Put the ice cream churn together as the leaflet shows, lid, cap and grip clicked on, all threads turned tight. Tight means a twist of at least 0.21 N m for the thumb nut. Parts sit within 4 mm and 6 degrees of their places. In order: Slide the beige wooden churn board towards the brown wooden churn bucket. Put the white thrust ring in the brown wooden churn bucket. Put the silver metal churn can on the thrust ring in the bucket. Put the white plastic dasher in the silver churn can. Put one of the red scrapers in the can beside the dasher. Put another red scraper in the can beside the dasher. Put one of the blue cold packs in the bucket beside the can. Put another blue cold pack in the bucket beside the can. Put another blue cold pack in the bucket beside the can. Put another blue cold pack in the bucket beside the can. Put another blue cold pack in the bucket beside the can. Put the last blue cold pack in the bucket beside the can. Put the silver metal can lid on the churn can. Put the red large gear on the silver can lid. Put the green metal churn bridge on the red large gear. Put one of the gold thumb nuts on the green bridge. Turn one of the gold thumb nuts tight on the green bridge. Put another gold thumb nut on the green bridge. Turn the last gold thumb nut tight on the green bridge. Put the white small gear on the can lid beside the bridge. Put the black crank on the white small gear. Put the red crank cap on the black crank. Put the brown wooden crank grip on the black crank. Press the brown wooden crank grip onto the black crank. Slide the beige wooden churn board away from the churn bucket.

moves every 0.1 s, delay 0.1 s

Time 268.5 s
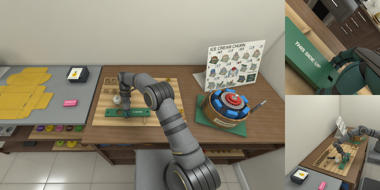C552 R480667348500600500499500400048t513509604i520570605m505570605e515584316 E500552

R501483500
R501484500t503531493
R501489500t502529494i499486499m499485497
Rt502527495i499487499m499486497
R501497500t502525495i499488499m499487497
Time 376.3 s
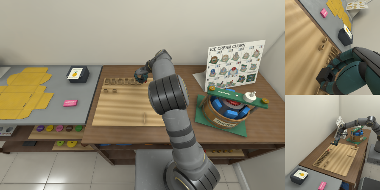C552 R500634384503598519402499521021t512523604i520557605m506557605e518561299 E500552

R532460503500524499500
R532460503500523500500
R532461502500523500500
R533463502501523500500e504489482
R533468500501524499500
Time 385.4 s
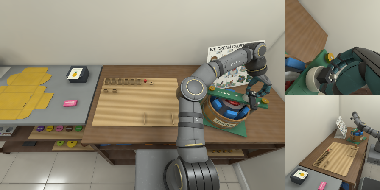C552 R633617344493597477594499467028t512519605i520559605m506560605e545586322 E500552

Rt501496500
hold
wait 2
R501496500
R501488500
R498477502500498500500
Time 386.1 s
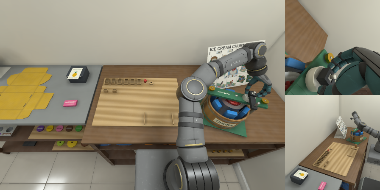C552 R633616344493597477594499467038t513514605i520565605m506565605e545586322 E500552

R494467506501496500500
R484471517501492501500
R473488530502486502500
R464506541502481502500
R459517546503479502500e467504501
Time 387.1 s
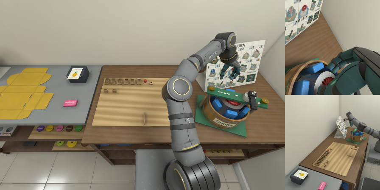C552 R609615371499598480599503511038t513514605i520565605m506565605e531583320 E500552

R451519538503478502500
R448519534503479502500e473503493
R446519531502479503500e473504491
R445519529502479502500
R445519529503479502500
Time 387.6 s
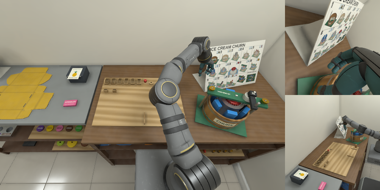C552 R587624387502599484590505542038t513514605i520565605m506565605e520584318 E500552

R445519529503479502500
R445519529503479503500
R445519529503479503500
R445519529503479503500e489506497
R445519528503478502500e490508498
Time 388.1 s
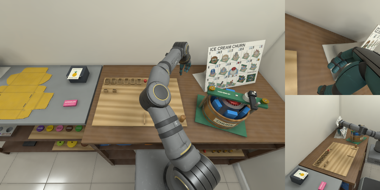C552 R565631399503599488575506566038t513514605i520565605m506565605e512584314 E500552

R445520526503478502500
R445520523503478502500
R446520518503478502500
R447520514503477503500
R447520511503477503500
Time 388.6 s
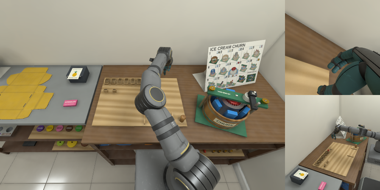C552 R538641410504600494546504589038t513514605i520565605m506565605e508587313 E500552

R448520509503477503500e493503497
R448520509503477502500
R448521508503477502500
R449521509503478503500
R458521507502482503500
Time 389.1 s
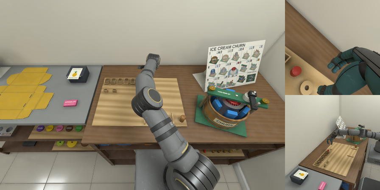C552 R515650415502600499512501599038t513514605i520565605m506565605e506589312 E500552

R474521505501489502500
R490517502501495501500
hold
hold
hold
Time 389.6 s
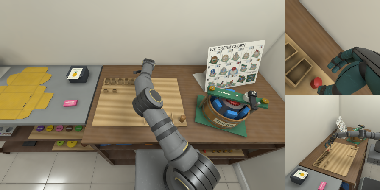C552 R506658416500600500499500600038t513514605i520565605m506565605e506592314 E500552

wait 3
R501499499
hold
hold
R501499500
hold
hold
R502507501t500501500i500499500m500499500
R503515502499500500500
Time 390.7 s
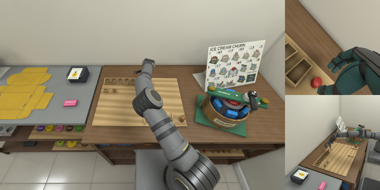C552 R506657416500600501499499600038t513514605i520565605m506565605e506592314 E500552

R503520502
R502520501
R501517500
R501516499
R501511500
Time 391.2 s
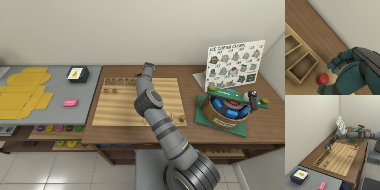C552 R507665417500600500499500600036t513515605i520564605m506564605e507596316 E500552

hold
R501501500
hold
hold
Rt500503500i500498500m500497500
Rt500509500i500492500m500491500
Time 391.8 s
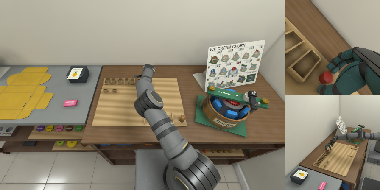C552 R507668417500600500499500600036t513515605i520564605m506564605e508597316 E500552

Rt500512500i500488500m500488500
Rt500511500i500489500m500492500
Rt500505499i500498500m500497499
Rt501511496i499497498m500496497
Rt502517493i499493497m499492496
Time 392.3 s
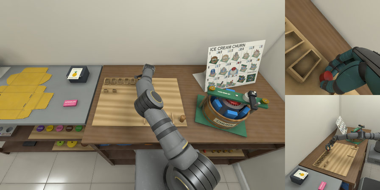C552 R507668417500600500499500600017t513524605i520555606m506554605e508597316 E500552

Rt501517494i499492497
R501499500i499491498m499491497
R501494500i499491497
R501489500
R501485500
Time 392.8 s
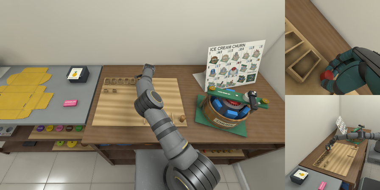C552 R507667417500600500499500600014t513527604i520554605m504553605e508597316 E500552

R501484500
R501489500
hold
hold
hold
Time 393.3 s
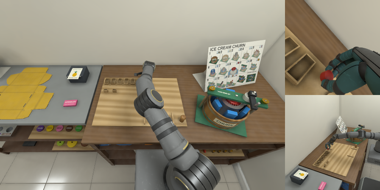C552 R507662417500600500499500600014t513527604i520554605m504552605e508594315 E500552

R506490496500501500500e496494496
R513480492500502500500
R523465487500503500500
R530455483500505499500
R535449480500506499500
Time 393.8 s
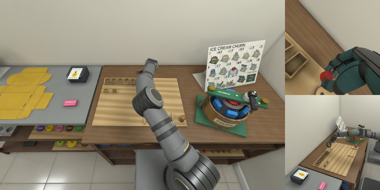C552 R512655414500600500502500600014t513527604i520554605m504552605e506589313 E500552

R535447479499506499500
R536447479499506500500e504467481
R536447479499505500500e505471482
R537447479499505500500
R537446479499506499500
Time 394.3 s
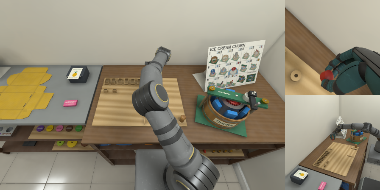C552 R525634406501600500509500600014t513527604i520554605m504552605e508574305 E500552

R537446479499506499500
R537448479499506499500
R541454477499506499500
R546462474499507500500e511483486
R552475471499508500500
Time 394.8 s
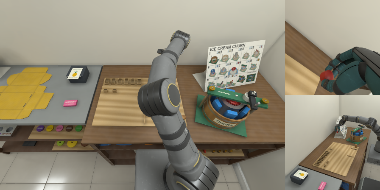C552 R543610396502600499519501598014t513527604i520554605m504552605e512563297 E500552

R555486469499509499500
R557495467499509499500
R558498467500509499500
R559500466500510499500e513489492
R558500467499510499500e513492495
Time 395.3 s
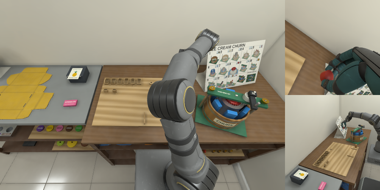C552 R567605382502600499531501595014t513527604i520554605m504552605e518556291 E500552

R558500467499509499500e514493498
R558500467499509499500
R559500467499509499500
R558500467499509499500
R558499467500509499500
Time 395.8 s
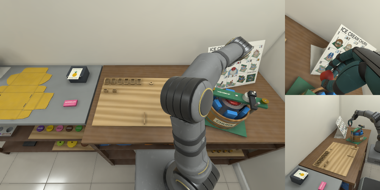C552 R590605369502600498543501590014t513527604i520554605m504552605e525553290 E500552

R557499467500509499500
R557499467500510500500e523501507
R558500467499510500500e524503510
R558500468499509499500e526505512
R556500469499509499500e527505511
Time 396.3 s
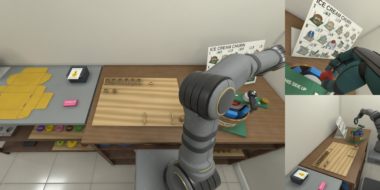C552 R617605353502600496557502582014t513527604i520554605m504552605e535551292 E500552

R545502474500507499500i498491497m501493497e523505509
R532504481500505499500
R517504490500503499500
hold
hold
